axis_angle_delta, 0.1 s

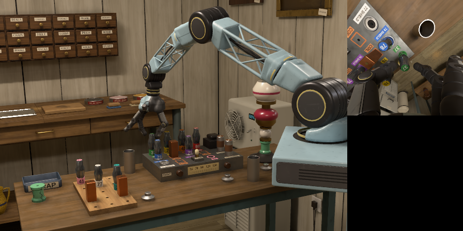R 803 -476 168, 9 -1 -100, 99 -6 9, 43, tips 0 -34 175, 30 113 167, 0 32 178, -30 122 159. Base. Camera 44 1346 669, 33 -92 -21, -94 -33 -3

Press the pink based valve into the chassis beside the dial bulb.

position: 1.8 3.0 2.0; rotation: -0.03 0.12 0.99 4.0; gripper: 5.1; thumb: 0.0 -0.5 0.0; index: 0.0 0.7 -0.6; middle: 0.0 0.4 0.0; ring: 0.0 0.2 -0.2
